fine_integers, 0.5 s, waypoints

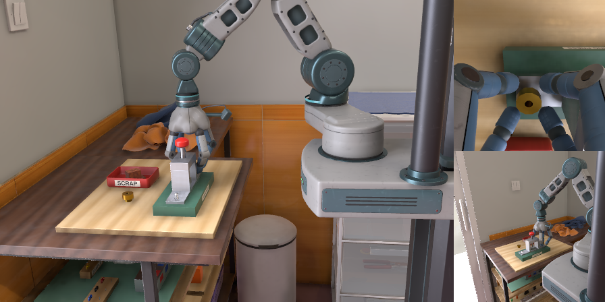R 458 -69 70, 0 0 -100, 73 68 0, 38, tips 0 -29 157, 28 0 157, 0 28 157, -29 0 157. Base. Camera 194 1112 502, 14 -94 -31, -99 -13 -4
45809,-6881,7009,-12478,-28811,-41,3821,0,-2883,15655,2803,0,15674,0,2837,15668,-2859,0,15661,0,0,0

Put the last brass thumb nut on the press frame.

46308,-7092,10701,-12481,-28812,-41,4150,0,-2974,15730,3005,0,15752,0,3025,15761,-2993,0,15753,3,0,-1
